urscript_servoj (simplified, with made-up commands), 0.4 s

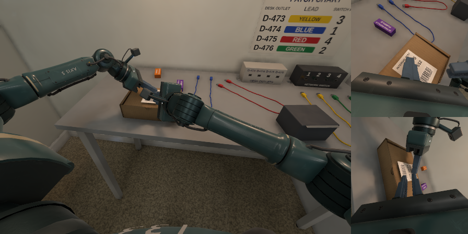R joints 72 -10 -83 78 -154 40 -19, 483 303 108, 51 77 -38, 49 10 87, 13. L joints 64 73 -63 87 -65 53 -44, 556 369 80, 53 -54 -66, -71 -71 1, 0. Torso joints 257. Base. Camera 104 38 413, 67 34 -65, 46 -89 0
right: servoj([1.2640, -0.1795, -1.4555, 1.3575, -2.6954, 0.7003, -0.3379])
right: rq_move(225)
left: servoj([1.1142, 1.2804, -1.1017, 1.5122, -1.1408, 0.9194, -0.7654])
left: rq_move(255)
set_torso([0.257])
set_base([0.000, 0.000, 0.0000])

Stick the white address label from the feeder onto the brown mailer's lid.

right: servoj([1.2655, -0.1345, -1.3513, 1.3995, -2.5278, 0.8202, -0.2524])
left: servoj([1.0835, 1.3443, -1.1102, 1.6153, -1.1463, 0.8796, -0.7272])
left: rq_move(254)
set_base([0.000, 0.000, 0.0003])
